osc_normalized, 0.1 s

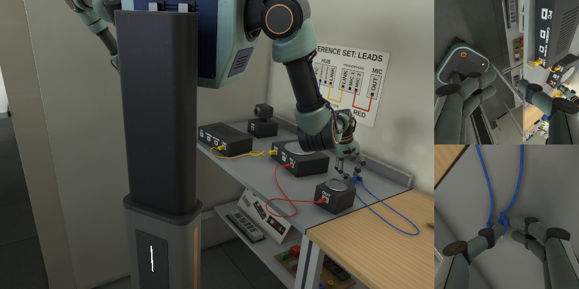R 488 -448 37, 15 -32 -94, -42 84 -35, 8, tips 0 -12 143, 12 13 145, -12 14 145. L 374 346 178, 13 -57 -81, 59 -62 52, 30, tips 0 24 146, 12 -23 147, -12 -23 147. Base. Camera -731 -450 608, 83 39 -39, 44 -90 3

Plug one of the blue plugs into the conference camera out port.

[-0.002, 0.001, -0.019, -0.007, -0.007, -0.001, 0.85, 0.000, -0.057, 0.024, 0.000, 0.043, 0.014, 0.000, 0.037, 0.014, 0.000, 0.000, 0.000, 0.000, 0.000, 0.000, 0.52, 0.000, 0.000, 0.000, 0.000, 0.000, 0.000, 0.000, 0.000, 0.000, 0.000, 0.000, 0.000]
